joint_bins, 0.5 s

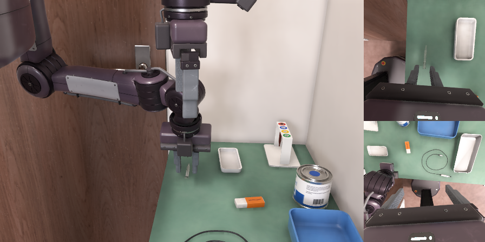R joints 140 2 -132 118 -34 29 -159, 376 -8 286, 0 0 -100, 0 -100 0, 110. L joints -4 17 -24 103 -8 -96 112, 401 193 34, 5 25 -97, 98 -20 0, 28. Torso joints 833. Camera 318 -538 474, 9 91 -40, 100 -10 0

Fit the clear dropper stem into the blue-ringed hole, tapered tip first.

128 128 128 128 128 128 128 255 129 129 124 118 130 138 130 65 128
